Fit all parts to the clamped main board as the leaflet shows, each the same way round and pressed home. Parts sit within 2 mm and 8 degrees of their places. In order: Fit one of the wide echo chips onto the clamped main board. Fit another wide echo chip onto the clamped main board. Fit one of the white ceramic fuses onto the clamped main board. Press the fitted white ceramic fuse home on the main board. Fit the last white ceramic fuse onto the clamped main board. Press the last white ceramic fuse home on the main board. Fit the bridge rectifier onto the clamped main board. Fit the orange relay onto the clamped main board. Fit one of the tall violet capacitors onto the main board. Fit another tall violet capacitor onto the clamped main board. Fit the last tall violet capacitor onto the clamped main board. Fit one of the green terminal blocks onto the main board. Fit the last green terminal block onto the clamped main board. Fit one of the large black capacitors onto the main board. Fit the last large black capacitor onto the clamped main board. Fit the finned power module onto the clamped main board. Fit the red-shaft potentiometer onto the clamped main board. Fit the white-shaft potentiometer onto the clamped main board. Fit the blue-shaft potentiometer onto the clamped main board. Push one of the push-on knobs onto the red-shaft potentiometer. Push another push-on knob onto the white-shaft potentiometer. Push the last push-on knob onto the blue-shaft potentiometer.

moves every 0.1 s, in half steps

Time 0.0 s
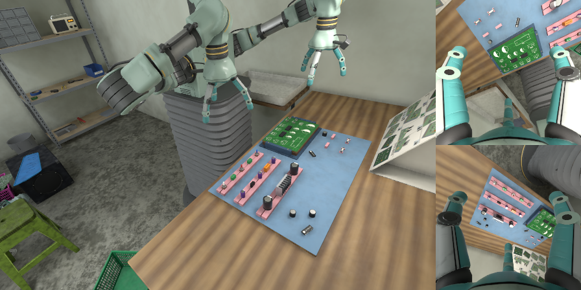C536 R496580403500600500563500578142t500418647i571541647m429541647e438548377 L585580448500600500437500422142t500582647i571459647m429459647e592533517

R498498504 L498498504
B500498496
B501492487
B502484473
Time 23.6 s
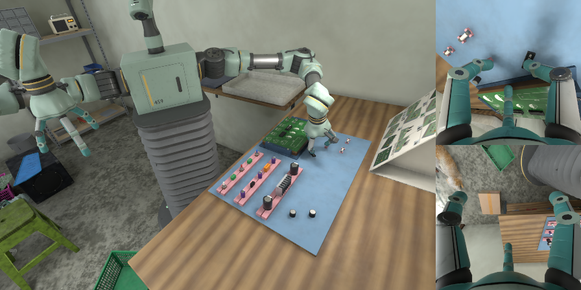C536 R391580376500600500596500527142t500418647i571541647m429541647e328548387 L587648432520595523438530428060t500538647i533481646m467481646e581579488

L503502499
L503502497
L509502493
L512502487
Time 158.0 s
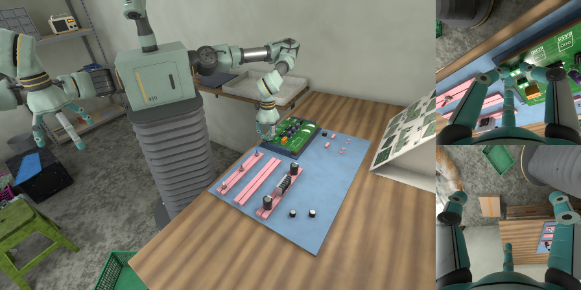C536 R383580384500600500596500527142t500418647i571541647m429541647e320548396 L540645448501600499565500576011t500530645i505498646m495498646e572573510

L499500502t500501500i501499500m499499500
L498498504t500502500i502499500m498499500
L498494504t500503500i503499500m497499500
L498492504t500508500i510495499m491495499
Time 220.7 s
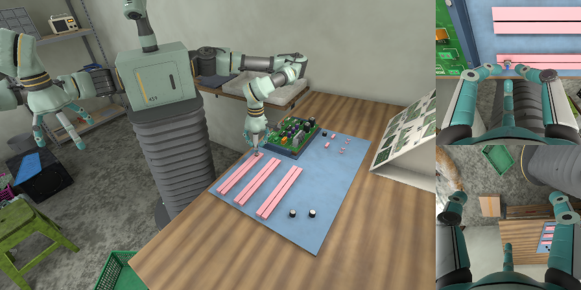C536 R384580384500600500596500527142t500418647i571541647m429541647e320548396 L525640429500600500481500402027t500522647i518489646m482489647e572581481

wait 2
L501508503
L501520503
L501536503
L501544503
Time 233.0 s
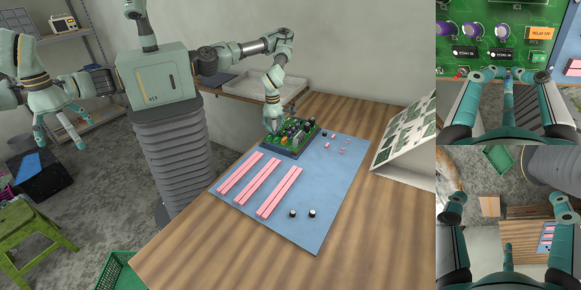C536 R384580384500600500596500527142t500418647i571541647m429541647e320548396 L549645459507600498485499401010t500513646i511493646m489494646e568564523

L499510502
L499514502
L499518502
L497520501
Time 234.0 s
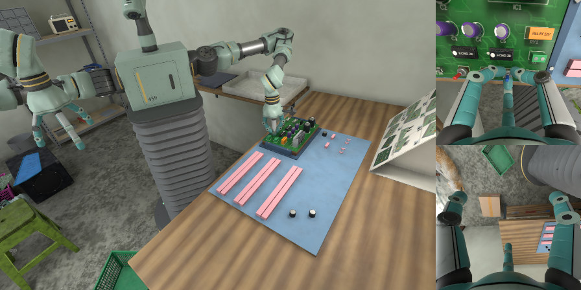C536 R383580384500600500596500527142t500418647i571541647m429541647e320548396 L549646459508600497485498401009t500512646i511493646m490493645e569564523

L498502504t500501500i501500500m499500500
L499500502t500502500i502499500m498499500
L499498502t500503500i503499500m497499500
L499496502t500504500i503499500m497498500
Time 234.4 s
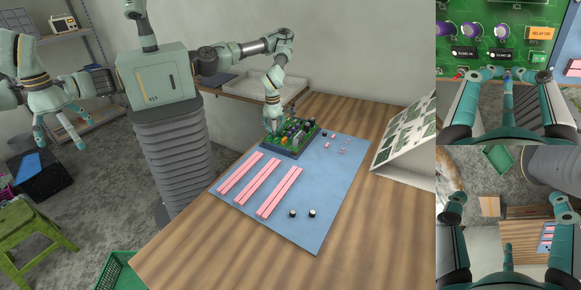C536 R384580384500600500596500527142t500418647i571541647m429541647e320548396 L549646459507600498485499401014t500514646i514491646m488492645e568564523

L499486502t500508500i505498500m493497501
L501474503t500508501m493496502
L510452502500494500500t500504501m496498502e495498513
L525434502502486501500i502499501m498499501
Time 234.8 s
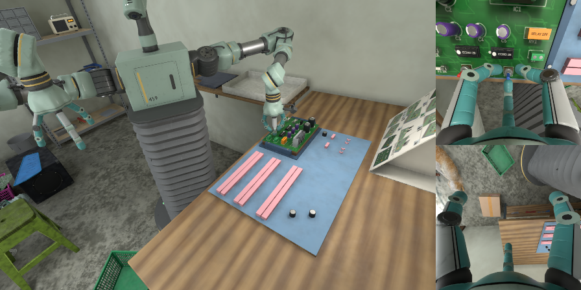C536 R384580384500600500596500527142t500418647i571541647m429541647e320548396 L550643459507600498486499401027t500522646i518489646m481489647e568563524

L563428500501466503500
L600434498500448504500
L632454495500432504500
L649472496500424504500
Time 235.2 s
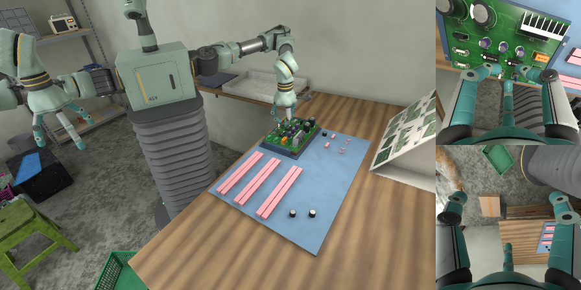C536 R384580384500600500596500527142t500418647i571541647m429541647e320548396 L564632459505600500510499401029t500522647i519489647m481489647e566562528

L657488497500420504500
L657498497498418504500
L650510497498422504500
L637522498497428503500
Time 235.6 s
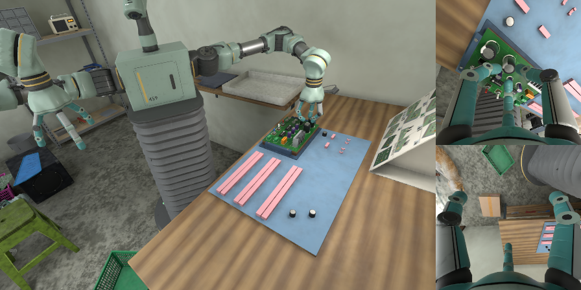C536 R384580384500600500596500527142t500418647i571541647m429541647e320548396 L589631458501600501553501415029t500522647i519489647m481489647e568563524

L611542498497442501500
L580558500498458499500
L546564499501476498500
L522560500501488498500
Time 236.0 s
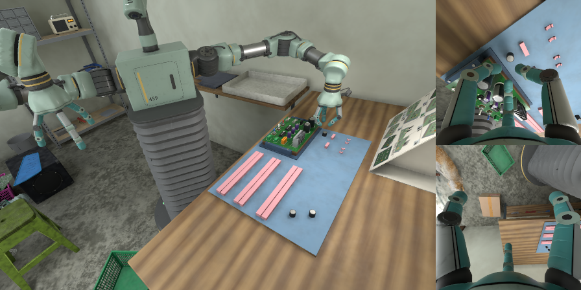C536 R384580384500600500596500527142t500418647i571541647m429541647e320548396 L605640457499600500574501433029t500522647i519489647m481489647e570567517

L506544502
L499528502
L497514501
L497506501498500499500
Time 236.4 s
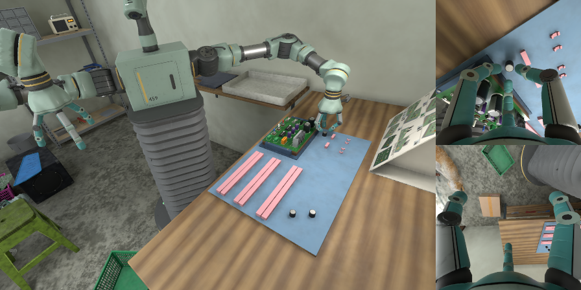C536 R384580384500600500596500527142t500418647i571541647m429541647e320548396 L606646457500600501576501435029t500522647i519489647m481489647e571569515

hold
hold
hold
L497502501
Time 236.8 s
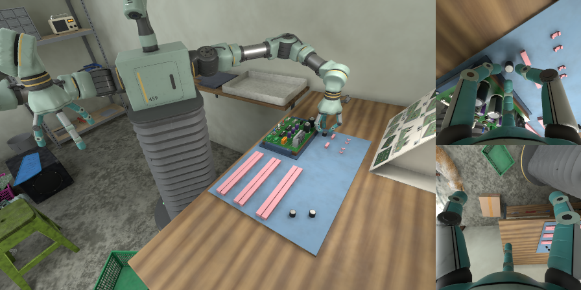C536 R384580384500600500596500527142t500418647i571541647m429541647e320548396 L606647457500600500576500435029t500522647i519489647m481489647e571569516

L497508501
L497518501
L499522502
L499520502
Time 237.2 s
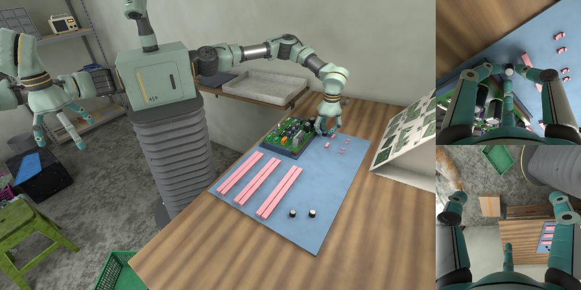C536 R384580384500600500596500527142t500418647i571541647m429541647e320548396 L606650457500600500576500435029t500522647i519489647m481489647e571569515

L499514502
L497508501
hold
hold
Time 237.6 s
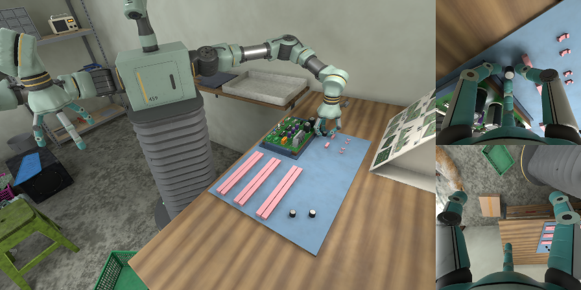C536 R384580384500600500596500527142t500418647i571541647m429541647e320548396 L606652457500600500576500435029t500522647i519489647m481489647e571570514

hold
Lt500496500i496503500m504503500
Lt500495500i495503500m505503500
Lt500495500i495503500m505503500
Lt500495500i495503500m505503500
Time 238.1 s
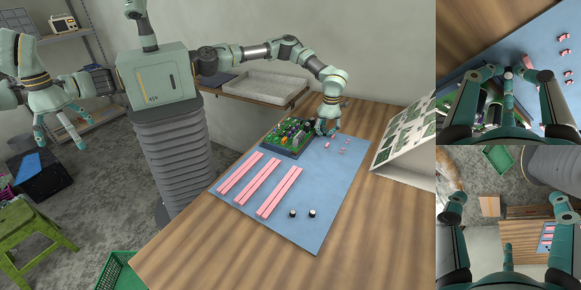C536 R384580384500600500596500527142t500418647i571541647m429541647e320548396 L606652457500600500576500435018t500517647i515492647m485492647e571570514

Lt500495500i495503500m505503500
Lt500499500i499501500m503502500
Lt500494497i491505495m508505495
Lt500488493i484509489m516509489
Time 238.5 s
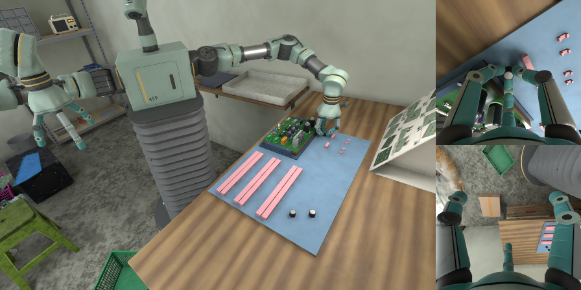C536 R384580384500600500596500527142t500418647i571541647m429541647e320548396 L606652457500600500576500435014t500515647i513493647m488493647e571570514

L499496502t500483491i479512486m521512486
L497488501m519511487
L497476501t500486493i484510490m516510490
L495452502t500489494i487509492m512508492
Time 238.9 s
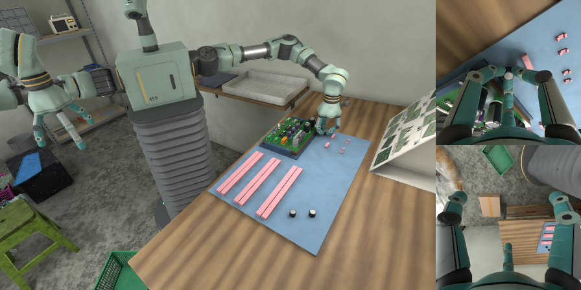C536 R384580384500600500596500527142t500418647i571541647m429541647e320548396 L606650457500600500576500434012t500515646i512493646m489493646e571570515

L491430505
L476406512
L455392520e487474547
L422398533e478472564
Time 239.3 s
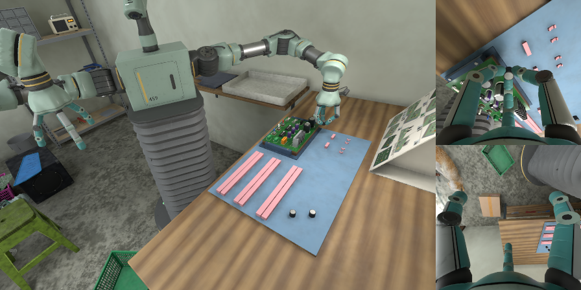C536 R384580384500600500596500527142t500418647i571541647m429541647e320548396 L602636459500600500576500434013t500515646i512493646m488493646e570566520

L396418544t500487494i485510491m514509492e471472577
L375448553t500485492i483511489m516510490
L367472556t500484492i481512488m518511489
L369490557
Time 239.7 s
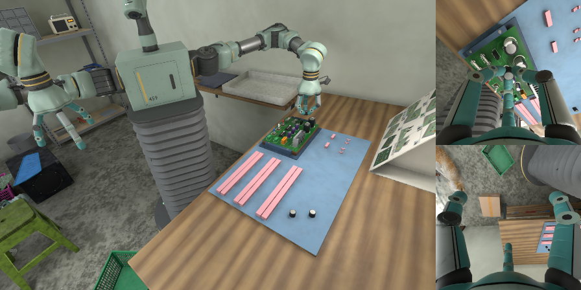C536 R384580384500600500596500527142t500418647i571541647m429541647e320548396 L582627467501600500576499434012t500515646i512493646m489493646e564561533

L377500553m517512489
L393510545
L411518537
L441530523e489504517
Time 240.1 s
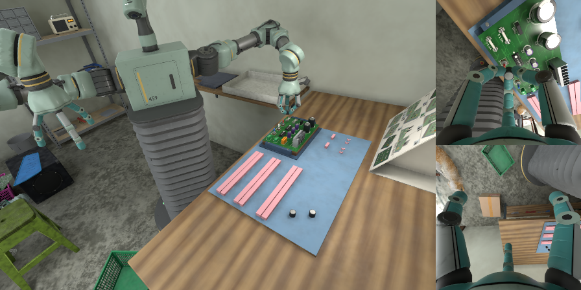C536 R384580384500600500596500527142t500418647i571541647m429541647e320548396 L566629474500600500576500435012t500515646i512493646m489493646e558558543

L469538513t500488494i487509492m511508493e498512506
L489536506
L497526503
hold
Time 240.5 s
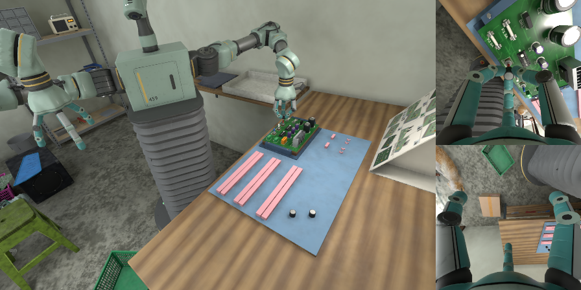C536 R384580384500600500596500527142t500418647i571541647m429541647e320548396 L563635475500600500576500435013t500515646i512493646m488493646e558559544

L499504502
hold
L497500501
hold
hold
